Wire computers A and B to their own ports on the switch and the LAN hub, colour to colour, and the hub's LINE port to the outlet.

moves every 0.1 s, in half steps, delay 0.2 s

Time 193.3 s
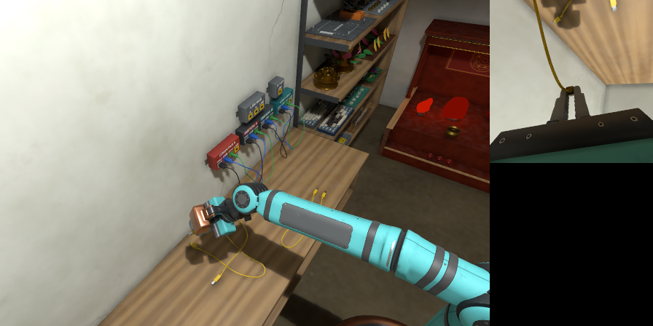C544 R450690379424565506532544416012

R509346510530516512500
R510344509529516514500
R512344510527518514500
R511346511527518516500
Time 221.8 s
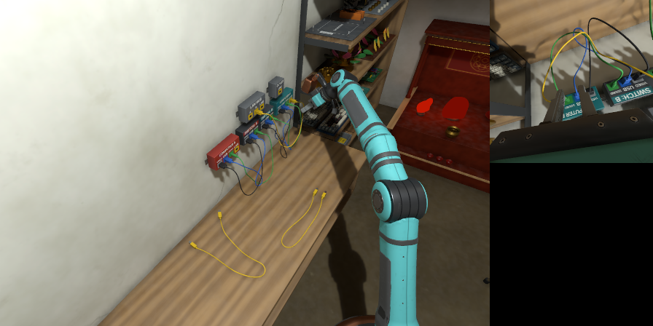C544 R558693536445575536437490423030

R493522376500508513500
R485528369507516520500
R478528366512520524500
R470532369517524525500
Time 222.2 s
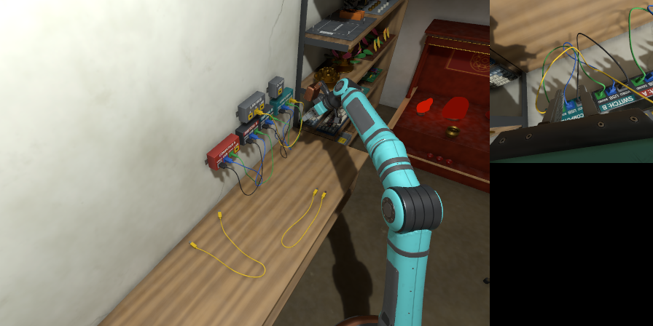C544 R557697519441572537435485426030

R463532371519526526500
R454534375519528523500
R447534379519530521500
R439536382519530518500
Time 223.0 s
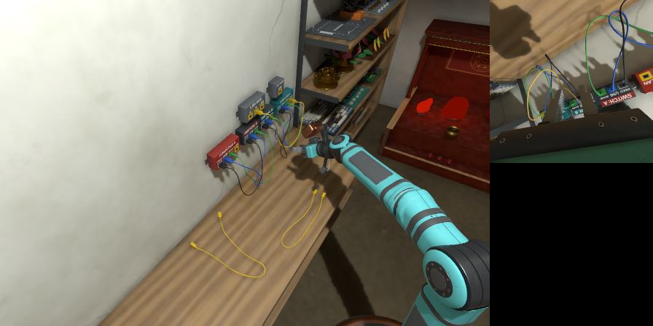C544 R540708481443547568419481445030

R409542403507526504500
R405542409503524502500
R401544414501522498500
R394544420500520496500
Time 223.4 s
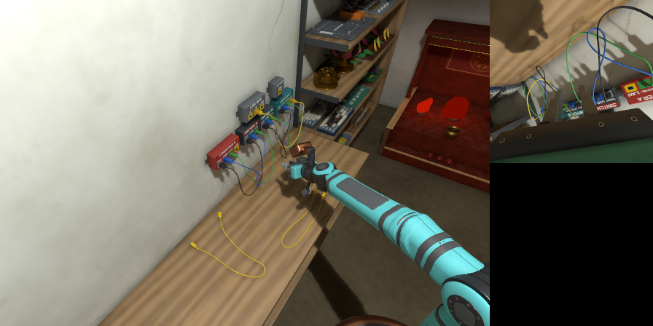C544 R528715467452542577412481456030

R391546425496520494500
R387548432493520491500
R385548435492518488500
R380548442490518486500
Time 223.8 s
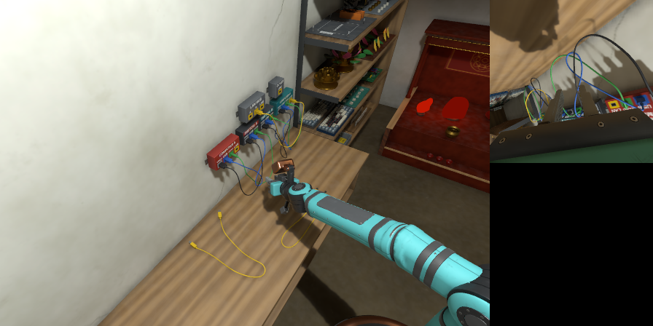C544 R509723453464543583407483468030

R379548446490518486500
R378550452488518484500
R377548457487518485500
R377550463485516483500
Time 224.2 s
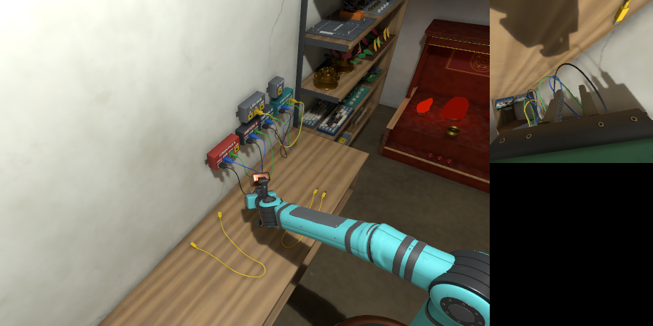C544 R490731445476550583403489479030

R376550469487514483500
R380552475490506486500
R392550481493498491500
R417546488495494493500
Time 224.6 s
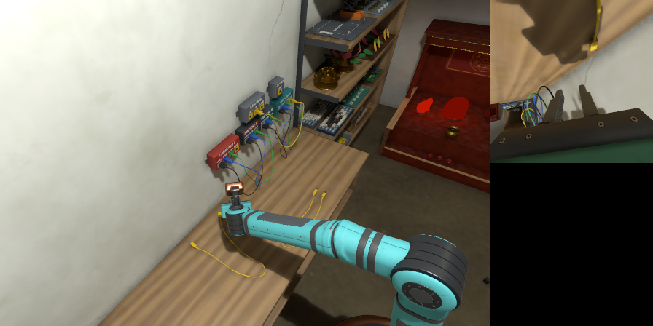C544 R470740440488558581401497488030

R444538493
R470526498
hold
hold
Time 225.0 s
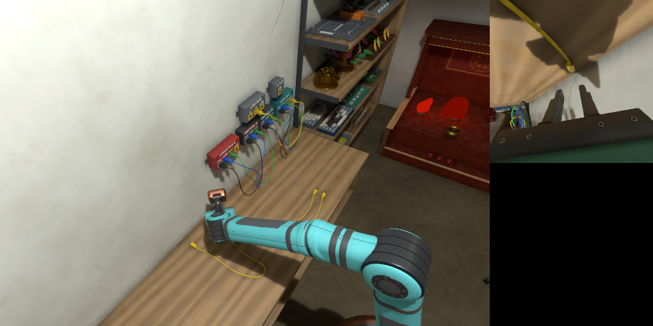C544 R458747438488560579401500485030

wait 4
R504498501
hold
hold
hold
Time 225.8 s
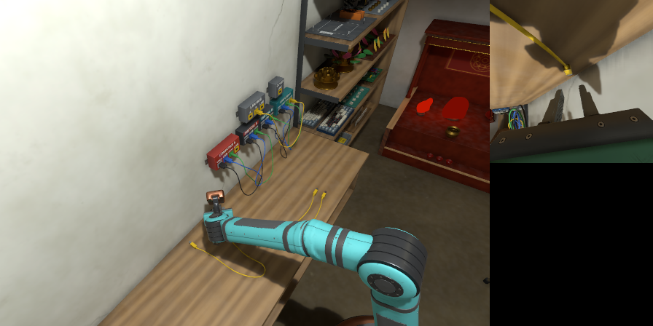C544 R457747438488560579401500485030

R500522510490498499500
R497544518480496497500
R497558518480496497500
R498556512
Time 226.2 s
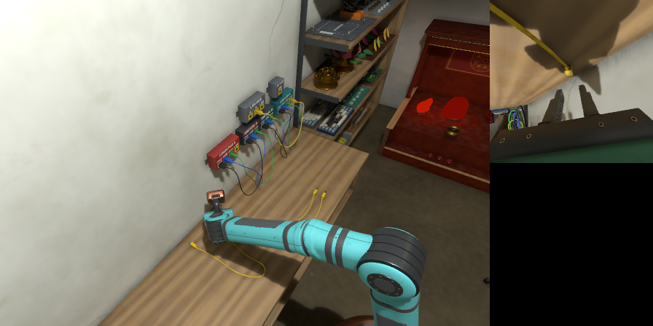C544 R458749439488562578401500485030

R502544502
R502530498
R502516498
hold
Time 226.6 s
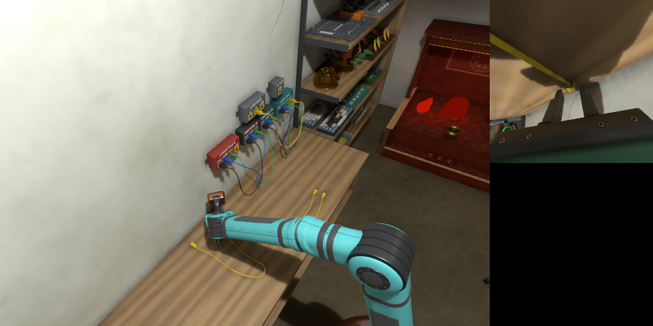C544 R457758441488567573401500483030

hold
R502498500500500500470
hold
hold
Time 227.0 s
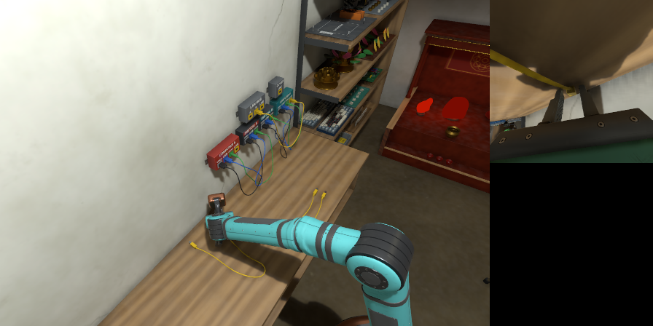C544 R457759441488567573401500483022

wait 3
R513474494505494505500
R528448489509490510500
R555424477514484515500
R579414471517480518500
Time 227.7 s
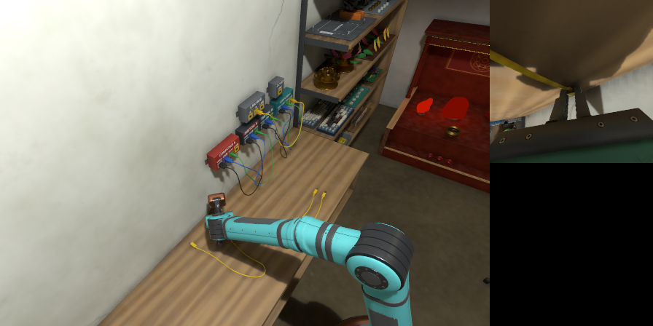C544 R457759441487567573402500483014

R595416467517476518500
R603418466516476518500
R607422466516476517500
R611422471515476518500
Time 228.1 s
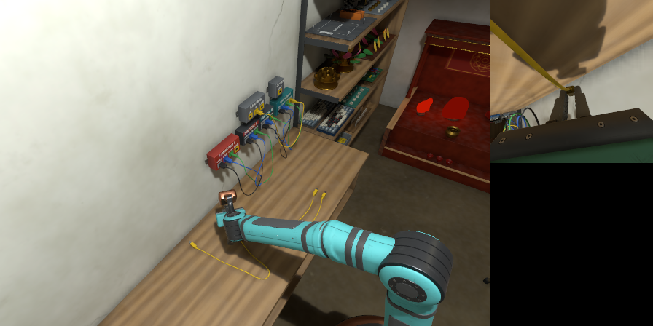C544 R470745436472558576405492471014

R611422477513476516500
R609420482512476513500
R599424490510478511500
R589426500510480507500
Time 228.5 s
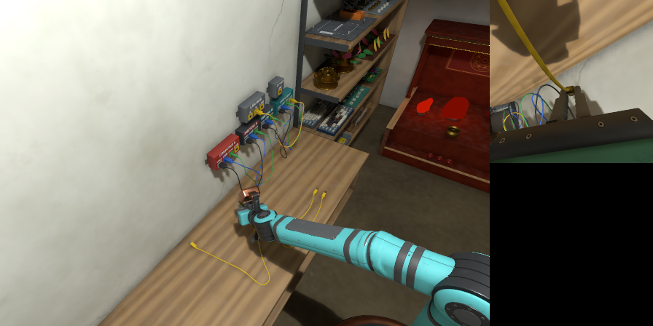C544 R485734433458549576410487459014

R577426513509480505500
R571418530507476500500
R559410549503472495500
R539410570497470486500
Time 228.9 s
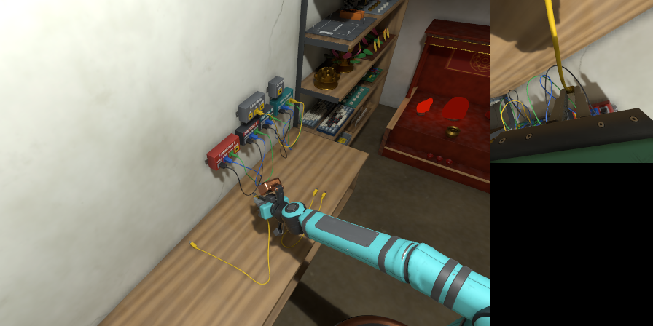C544 R501721433445542572417485446014

R516414589493470480500
R489428599492472475500
R465440603491472474500
R446450603491476472500
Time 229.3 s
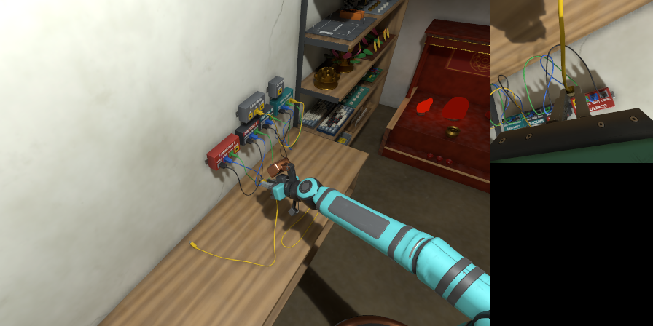C544 R506707444437547562427490433014

R435458600493478473500
R431468590494482476500
R434476576496486480500
R442484558498490488500
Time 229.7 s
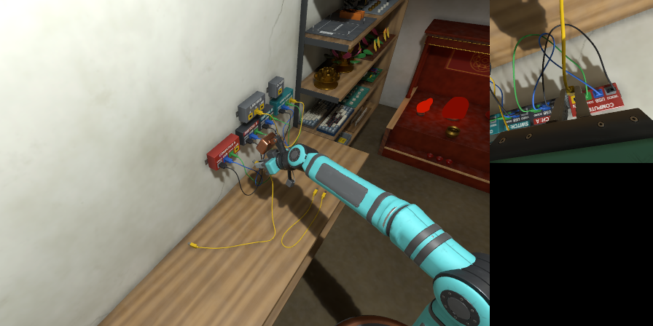C544 R498699461438560550435497424014

R455490540
R473492521
R486494508
R496496501
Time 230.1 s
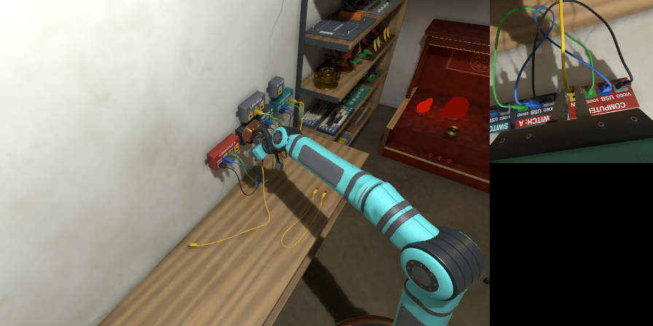C544 R489697471439565546440500420014

hold
hold
hold
hold
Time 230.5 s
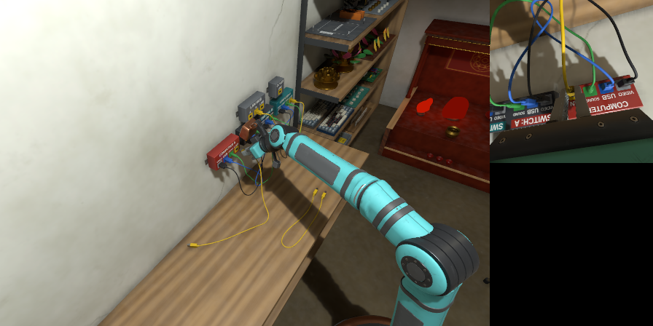C544 R488697471439565546440500420014

hold
R499498496
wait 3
R494498499499498498500
R490498503
R485498506
R486498508499498498500
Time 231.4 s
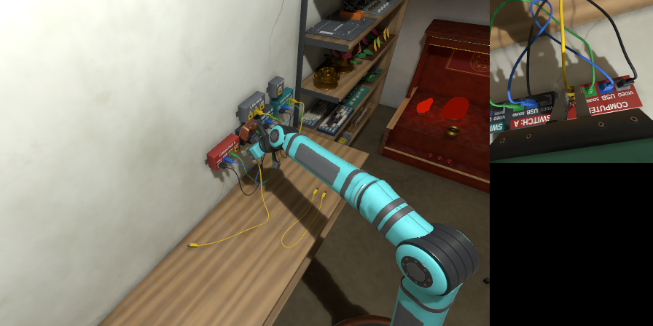C544 R488697471439565546440500420014

R486496508
R484496509500500500500
R483498510
R483500510
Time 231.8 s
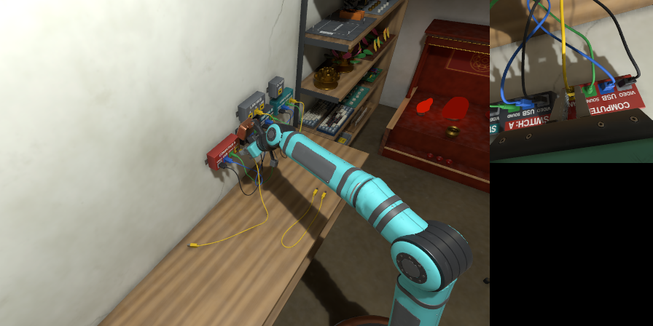C544 R485697473439566545441500419014

R483500510501500502500
R483502510
R481502511502500503500
R481502511
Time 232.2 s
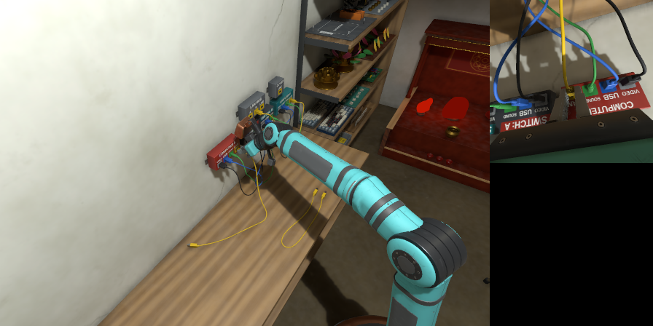C544 R483697474439566545440500420014

R484502509
R488502507
R494500502501500502500
R502498496
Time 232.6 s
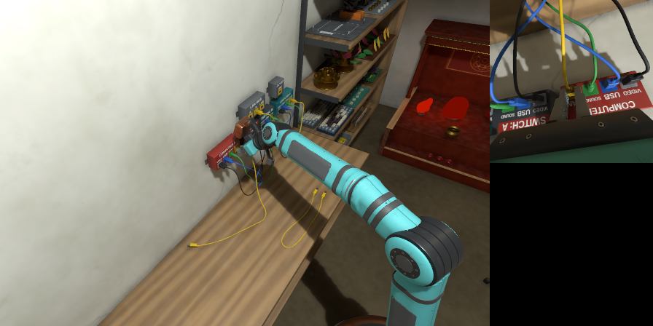C544 R482697475439566545440500420014

R504496495500500500500
hold
hold
hold
R501496494500498500513
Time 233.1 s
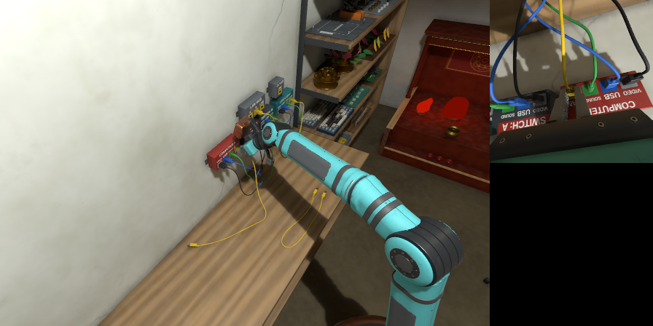C544 R482697475440566545440500420014

hold
hold
hold
hold
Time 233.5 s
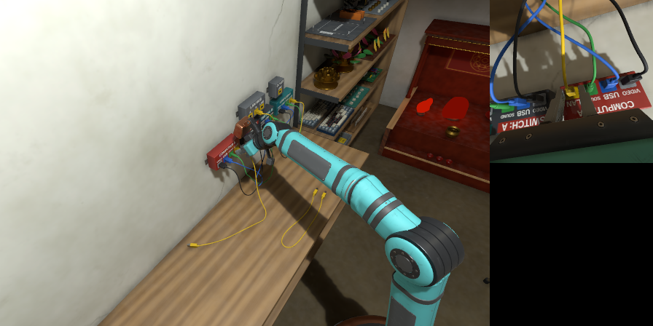C544 R483697475439566544441500419027

R507490492
R515482487
R531472468501504502500
R542466449501506502500
R547466418500510500500
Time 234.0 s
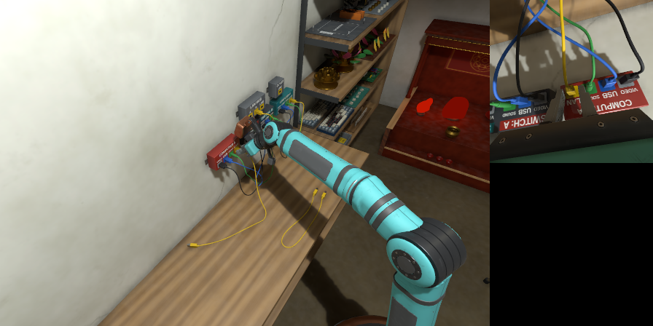C544 R485696473439566544441500419027

R545472394498512497500
R535482372496510495500
R524492363496510495500
R512500358
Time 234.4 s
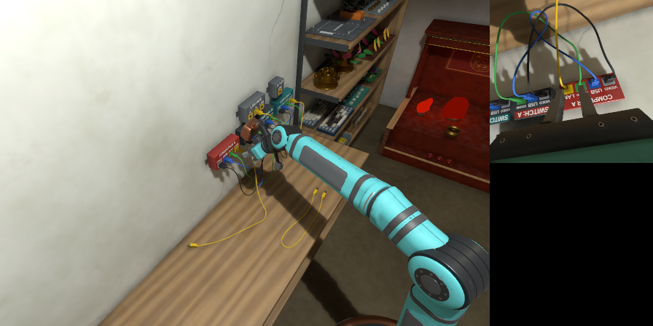C544 R492691459442566548436500423027

R505506357497506497500
R499512358497502497500
R493514359496502495500
R488518358
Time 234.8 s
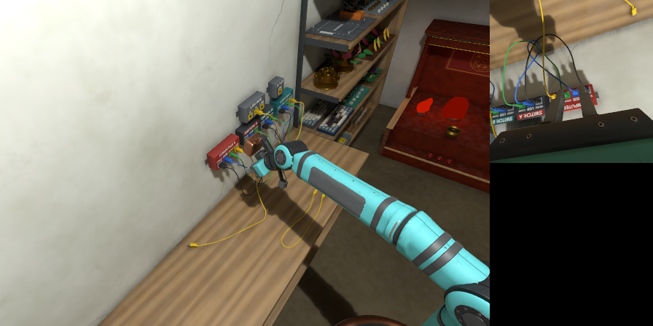C544 R493692436445568549434500425027

R485520358497498497500
R483520359499496499500
R482522360499494499500
R479522361497492500500
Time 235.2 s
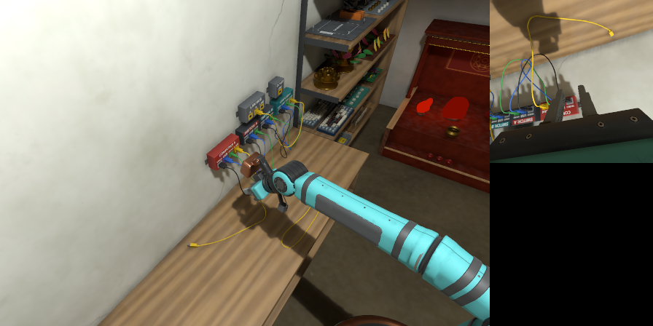C544 R491695416446569548433500425027

R477524361500492500500
R476524362500492500500
R476524363501490502500
R477522371500490503500
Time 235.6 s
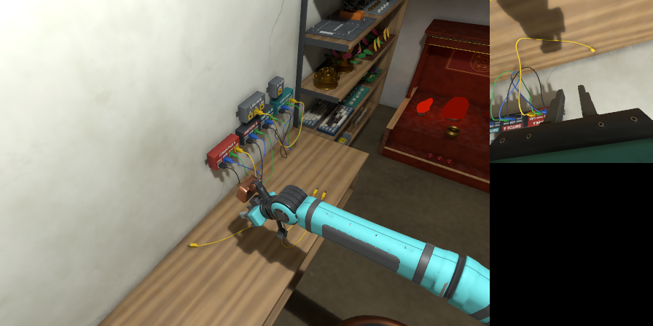C544 R487699391445569546436501423027

R480520385500492503500
R483516410500494503500
R486510433
R491506459
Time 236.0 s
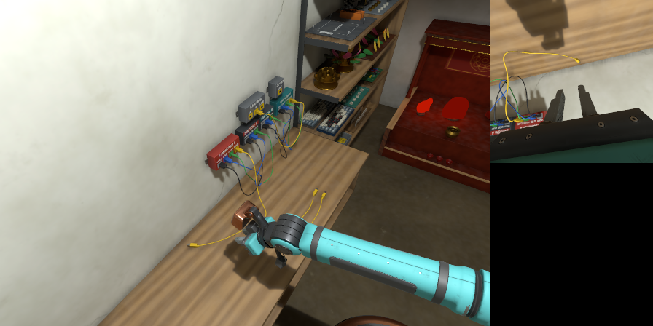C544 R483703372442568544440500420027

R497502480
hold
hold
R502498499
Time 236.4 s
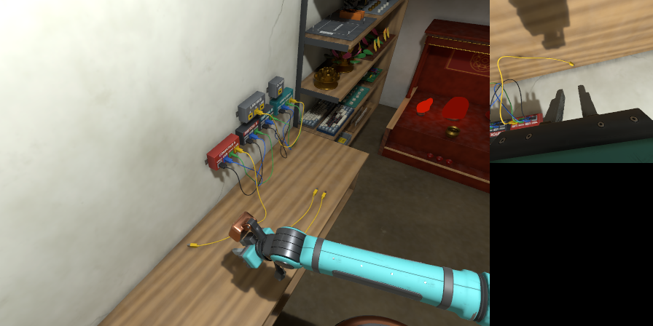C544 R482704367441568543440500420027

hold
hold
hold
R503498500
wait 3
R489506508499492498500
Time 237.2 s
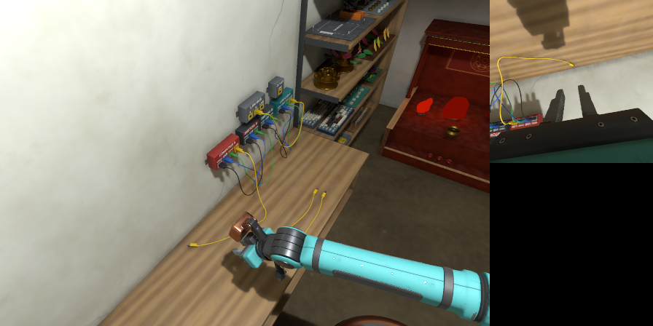C544 R482704368441568543441500420027

R473518517496482498500
R452534535494472495500
R432548549492466496500
R418558561492464498500
R409566570494464501500
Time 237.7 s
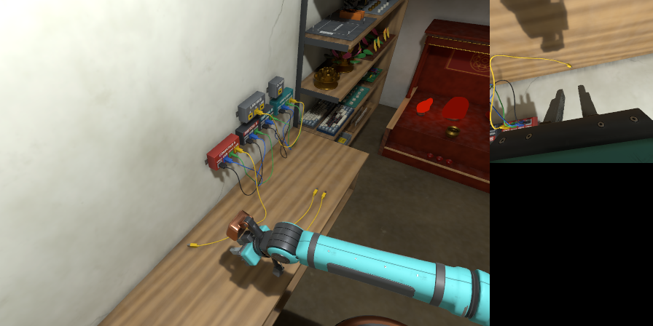C544 R479707370439570538447499415027

R405566574496466506500
R405568577500468509500
R403570578502470512500
R403572576504472513500
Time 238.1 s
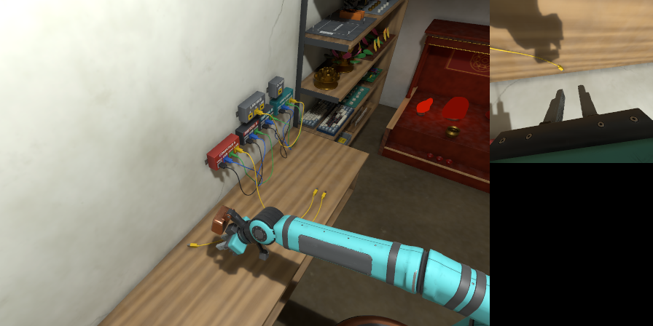C544 R465717380434572522464496407027

R407576574507474517500
R411578573509478519500
R420580567509482516500
R432580556511484514500
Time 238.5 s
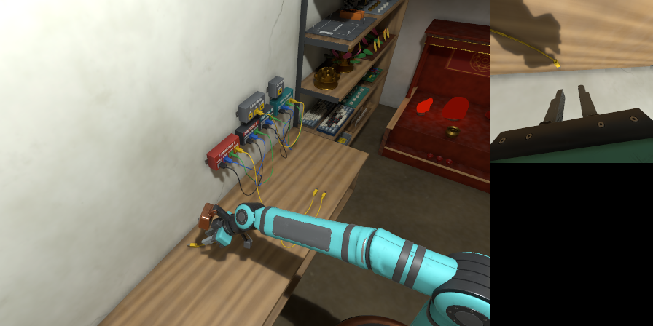C544 R449729393427567512480495402027

R453572539
R473558523
R487534511
R496516504502498502500
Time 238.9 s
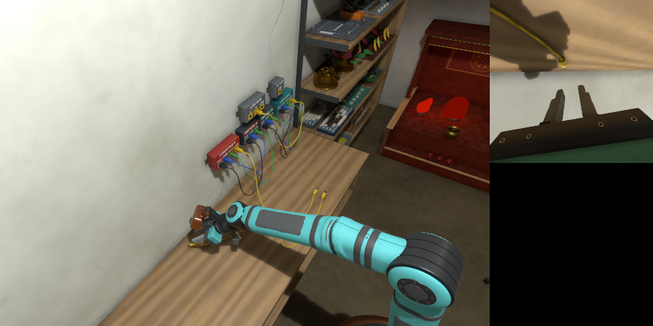C544 R437742403421561507490499401027

R500504500
hold
R502498498500500500500
hold
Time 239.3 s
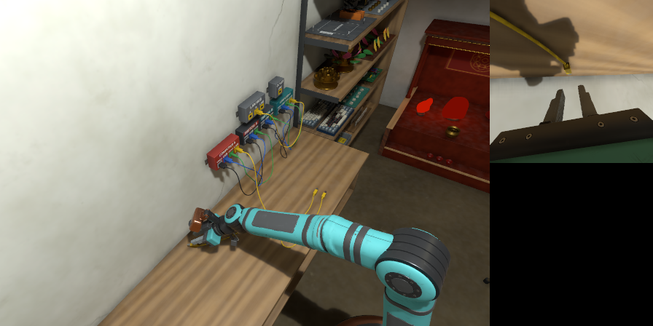C544 R435747404420559507491500400027

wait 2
R496510500
R492522501500502500500
R490534501
R490538501500504500500
